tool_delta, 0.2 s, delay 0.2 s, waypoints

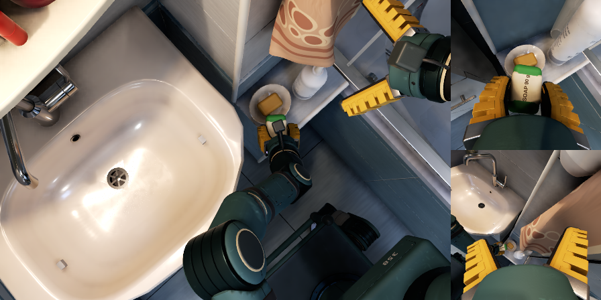R 162 530 170, -67 64 37, 11 -41 90, 87. L 131 1075 146, -5 75 66, 100 0 8, 47. Camera 1171, 0 100 9, 100 0 0

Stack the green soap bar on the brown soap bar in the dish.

R500500500 L491498516501500499490
